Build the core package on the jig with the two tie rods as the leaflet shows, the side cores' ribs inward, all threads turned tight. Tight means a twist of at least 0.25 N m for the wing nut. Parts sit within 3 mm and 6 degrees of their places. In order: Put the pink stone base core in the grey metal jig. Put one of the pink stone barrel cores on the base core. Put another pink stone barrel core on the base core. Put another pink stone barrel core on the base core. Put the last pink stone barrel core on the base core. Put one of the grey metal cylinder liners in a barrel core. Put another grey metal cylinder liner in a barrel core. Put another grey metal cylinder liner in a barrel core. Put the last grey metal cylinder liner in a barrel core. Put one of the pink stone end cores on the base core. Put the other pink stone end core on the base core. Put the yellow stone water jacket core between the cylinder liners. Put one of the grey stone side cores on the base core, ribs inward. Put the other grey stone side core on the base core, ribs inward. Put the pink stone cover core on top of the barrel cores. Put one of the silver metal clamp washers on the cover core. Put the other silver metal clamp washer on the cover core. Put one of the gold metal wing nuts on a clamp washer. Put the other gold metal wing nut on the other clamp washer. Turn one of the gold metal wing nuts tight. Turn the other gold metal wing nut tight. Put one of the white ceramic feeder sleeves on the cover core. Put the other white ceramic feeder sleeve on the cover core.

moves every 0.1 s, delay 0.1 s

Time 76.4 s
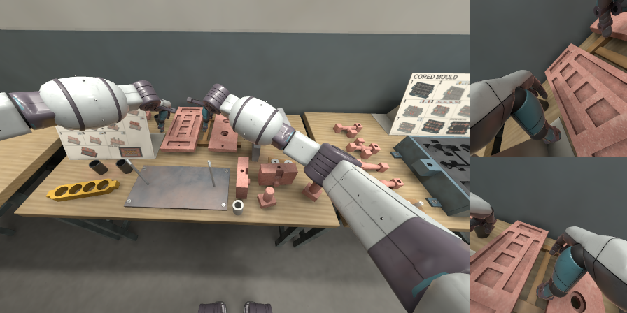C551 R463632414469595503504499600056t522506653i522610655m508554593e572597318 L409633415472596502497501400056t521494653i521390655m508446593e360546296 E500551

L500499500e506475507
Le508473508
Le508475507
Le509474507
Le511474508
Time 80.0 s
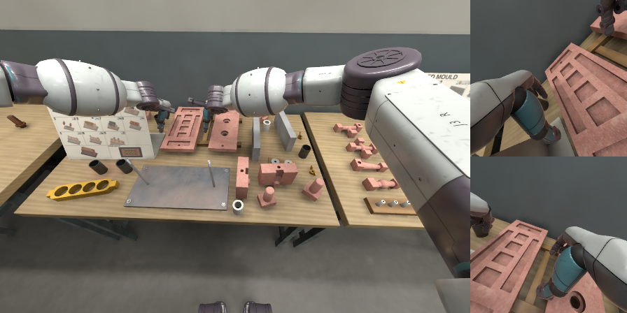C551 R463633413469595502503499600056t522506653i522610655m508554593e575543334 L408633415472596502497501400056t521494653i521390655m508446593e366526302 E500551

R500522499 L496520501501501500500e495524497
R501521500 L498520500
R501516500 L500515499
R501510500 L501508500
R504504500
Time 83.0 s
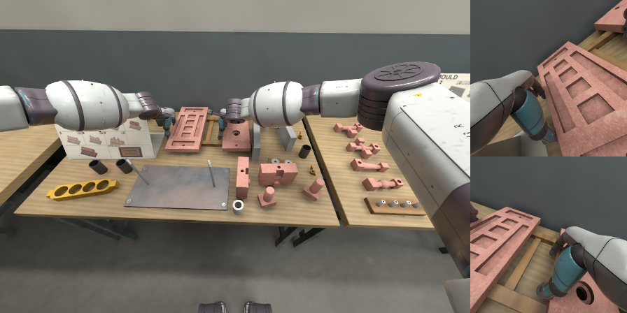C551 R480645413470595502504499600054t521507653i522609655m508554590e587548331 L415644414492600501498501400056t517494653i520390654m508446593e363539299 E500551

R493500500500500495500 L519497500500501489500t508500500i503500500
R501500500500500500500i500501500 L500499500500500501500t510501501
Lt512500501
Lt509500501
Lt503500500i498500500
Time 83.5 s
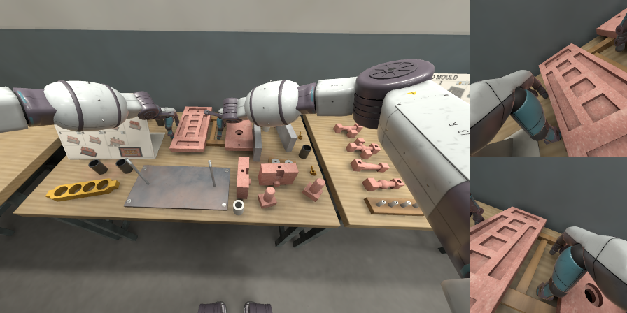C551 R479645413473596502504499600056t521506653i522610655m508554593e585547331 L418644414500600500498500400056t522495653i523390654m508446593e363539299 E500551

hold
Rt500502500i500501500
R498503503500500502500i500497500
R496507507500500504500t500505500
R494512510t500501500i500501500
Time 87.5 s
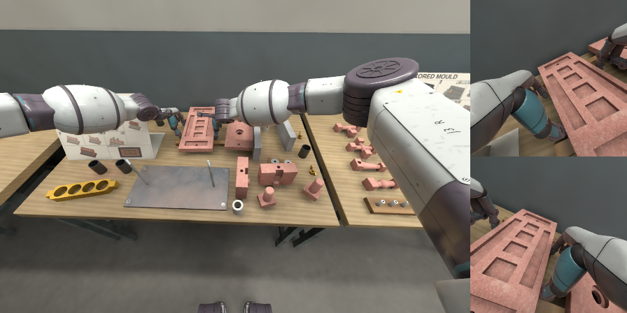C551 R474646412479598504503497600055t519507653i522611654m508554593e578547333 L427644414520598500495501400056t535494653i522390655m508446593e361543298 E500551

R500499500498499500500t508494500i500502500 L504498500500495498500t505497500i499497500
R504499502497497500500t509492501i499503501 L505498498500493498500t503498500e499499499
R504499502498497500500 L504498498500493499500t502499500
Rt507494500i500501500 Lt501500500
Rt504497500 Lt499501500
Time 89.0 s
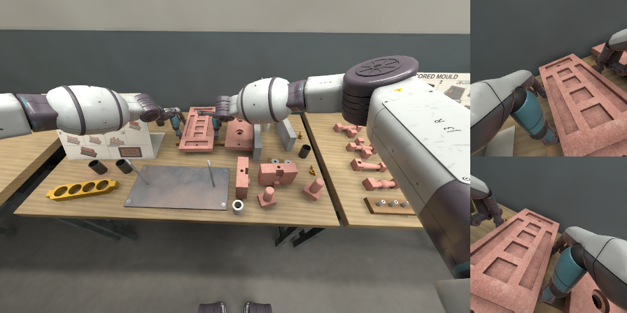C551 R474645413480598501500499600063t518500653i520613654m508554593e577546333 L430643413522598501503501400061t517497653i520387655m508446593e361543298 E500551

R487499499t508503501i503500500 L510501500t505491501i502511501m500501496
R485499499 L512502500t506486501i503516501
R483499499t511504501 L514502500t507487501i503514501m500500496
R482499499t513504502i504501501 L516502499t508492501i503510501m500500496
R481499498t515505502 L517501499t508497501i502507501m500500496
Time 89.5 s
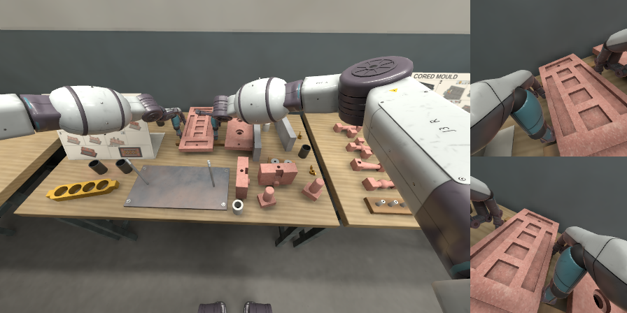C551 R473645414480598501502499600063t514500652i519612654m508554593e575547334 L431643414521598502505501400053t513491653i519388655m508446588e362544299 E500551

R480498498t517506502i505501501 L518501499t509500501i503505501m500500496
R480496498t517504502 L518499499t509502501i502504501m500500496
R480494498t511505502i503497501 L518497499t510503501i503503501m500499498
R480491498t509508502i503493501m500500497 L519493499t510504501i502503501m500499501
R480487497t509512502i503488501m500499496 L519490499i503503500m500500503
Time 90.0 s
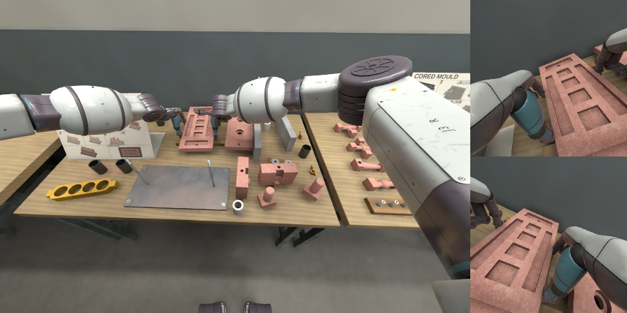C551 R472645414481598501503500600062t512501652i519613655m508554592e575546333 L431643413520598502507501400054t511490653i519386654m508446583e362544298 E500551

R480484496t510517502i503483501 L520487499m500500504
R481482495t511517502i503482501m500500496 L521484498
R482485494t512514502i504484501m500500496 L521485498
Rt511508501i503487501m500500496 L521489498t511505500i503502501m500500501
Rt512504501i503490501m500500496 Lm500500502
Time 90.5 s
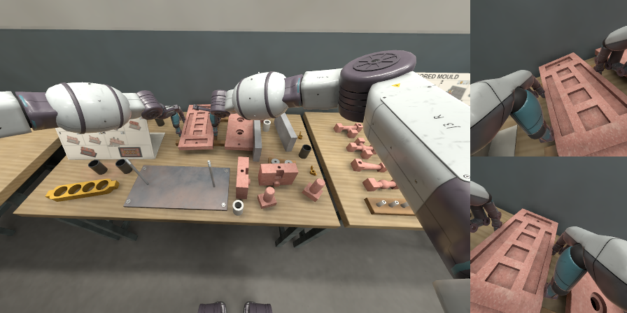C551 R472641414481598500504501600052t510510653i519611655m508554586e575544333 L431640413520598502508500400054t511491653i519386654m508445587e361542298 E500551

Rt512501501i503492501m500500496
R481493494t512499501i503495500m500500496 Lt511506501m500500502
R481487493t512498501i503497500m500501498 L521487498
R481480493t512497501i503498500m500501501 L521479498m500500502
R486472489502492502500t512496501i503499501m500501504 L526471490501503498500
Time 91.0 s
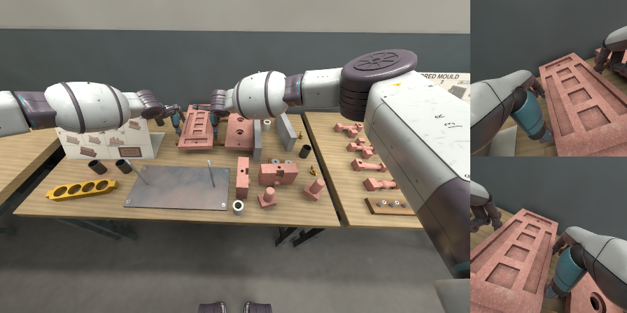C551 R472640414481598500504501600053t510509652i519612654m508554581e575544333 L431639413520598502508500400055t511491653i519386654m508446590e361542297 E500551

R492468483502487502500m500500505 L533467479501498498500e496488496
R498465479502483502500t512495501m500500505 L539466470501495498500e495488495
R500466475501481502500i503499500m500500504 L541466465501493498500e496490496
R500468473501480502500m500500503 L542468463501492498500e498491498
R499468473501480502500t512494501m500500503 L540468464501492498500
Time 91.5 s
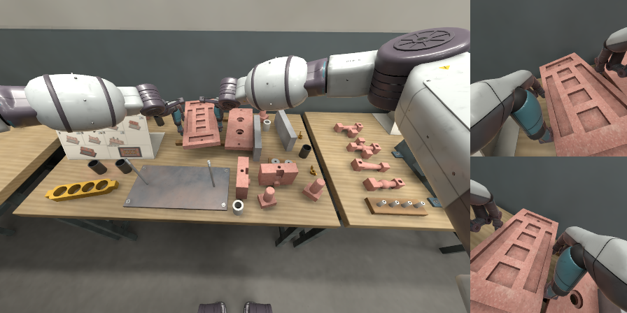C551 R479627407481598497488500599054t510510653i519614654m508554588e586534331 L439626400519598506525501403055t509491652i519387654m508445591e357537293 E500551

R498468472500480502500 L538468465501492498500
R498469471500479502500 L538468464500492498500
R499470470500479503500t511493501m500500501 L537467465500492498500e509487509
R499470470500480503500 L537467465501492499500m500500501e510485511
R499469469500480502500m500500501 L536468466501492499500e512486513
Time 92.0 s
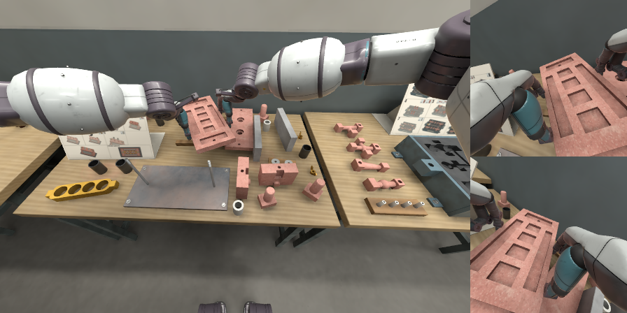C551 R487615398482598492463501593054t510511653i519615654m508554590e602525325 L450614381518598511549501413055t508492652i519387654m508445591e356535292 E500551

R498471468500479502500 L535469466500491499500e516488517
R497470468500479502500 L534468467501491499500e519487519
R497471467500479502500 L533469467501491499500e521486520
R497470467500480503500 L533468469501491499500
R498471466500480503500 L532468469501491500500
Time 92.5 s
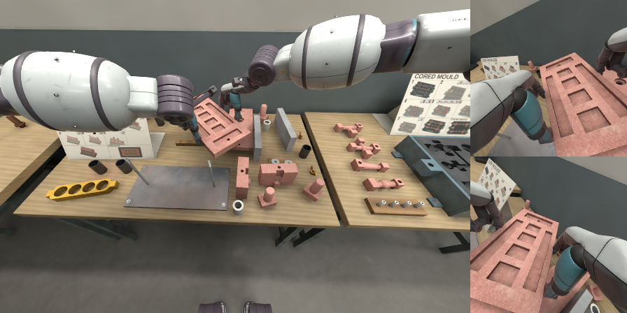C551 R493602387485598488441501581054t511510653i519615654m508554591e613517318 L461601361515598515569501427055t508492652i519387654m508445592e363529298 E500551

R497473467500481502500 L530471472501492500500
R495477469500483502500 L526474478501494500500e524485519
R492485476500486502500 L519483488501497499500
R490495482 L513493498
R489501485 L509499504501503499500
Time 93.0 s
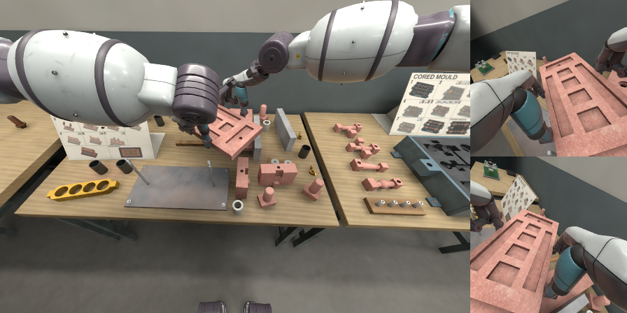C551 R496593379487598486427500568054t511510653i519614654m508554591e620517313 L470592347512598518581501441055t509492652i519387654m508445592e373524308 E500551

hold
hold
hold
hold
L507493507 B500498502
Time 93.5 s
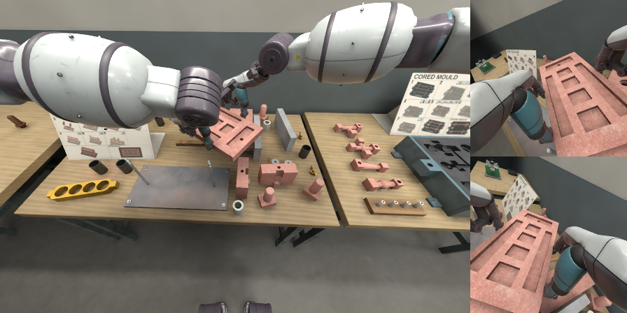C551 R497594379487598485427500568054t511510653i519614654m508554591e621518313 L470593347512598517581501441055t509492652i519387654m508445592e375525309 E500551

B499495507
B498490515
B498485522
B497480528
B497476534
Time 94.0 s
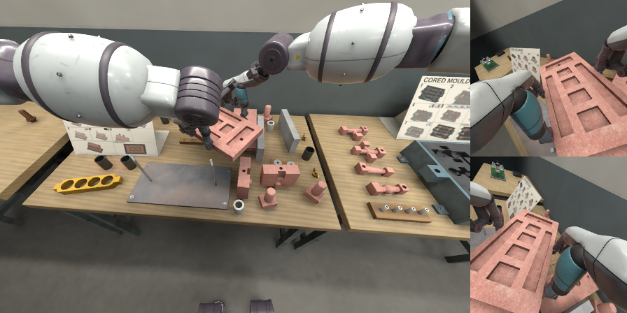C551 R497594378487598485427500568054t511510653i519614654m508554591e621518312 L470593347512598517581501441055t509492652i519387654m508445592e375525310 E500551

B496472539
B496469544
B496466548
B496464552
B496463554
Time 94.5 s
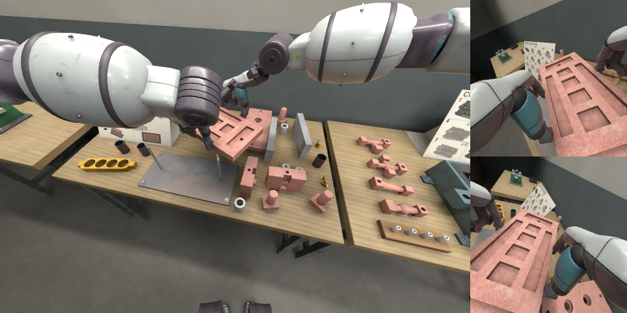C551 R497594379487598485427500568054t511510653i519614654m508554591e621518311 L470593347512598517581501441055t509492652i519387654m508445592e375525312 E500551

B496462555
B495461555
B495462554
B496463553
R489497486500494502500 B496464551
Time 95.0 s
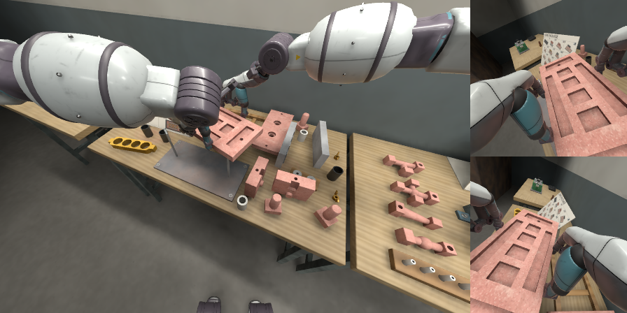C551 R497594379487598485427500568054t511510653i519614654m508554591e621518311 L470593347512598517581501441055t509492652i519387654m508445592e375525312 E500551

B496466548
R489497487 B496470543
B496473539
B497477533
B498481527
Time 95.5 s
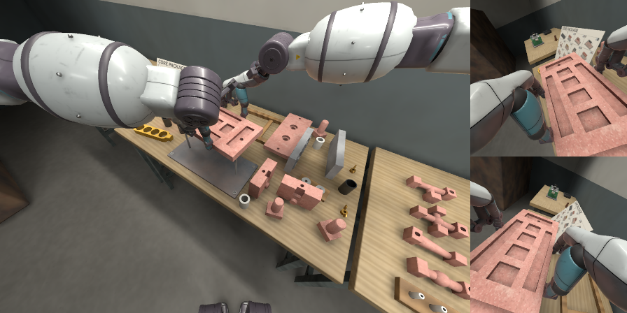C551 R497594378487598485427501568054t511510653i519615654m508554591e621518312 L470593347512598517581501441055t509492652i519387654m508445592e374525311 E500551

B498486520
B498491514
B499495507
hold
hold
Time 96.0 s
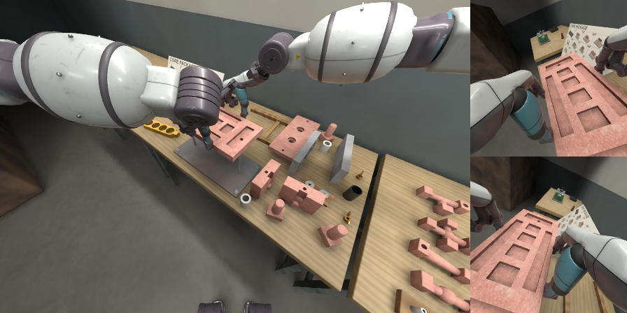C551 R497594378487598485427501568054t511510653i519615654m508554591e621518313 L470593347512598517581501441055t509492652i519387654m508445592e374525309 E500551

hold
R488504490 L506501511
R486511493500493502500 L505508514502503499500
R485513493 L505509515
R485508493 L505505514
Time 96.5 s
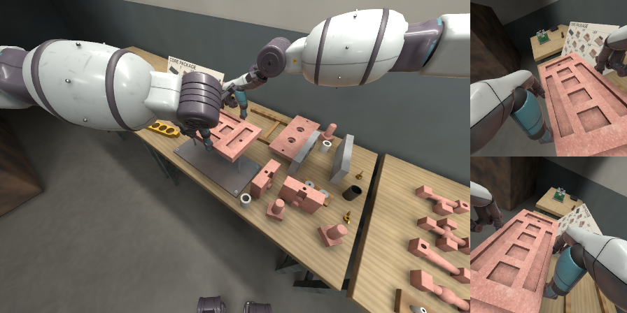C551 R496597380487598485426501567054t511510653i519615654m508554591e620519314 L470597348511598517581501442055t509492652i519387654m508445592e374527309 E500551

R487503489 L506500512503504498500
R488500486 L507497509
R488498485 L508494508
R488497486500493502500
hold
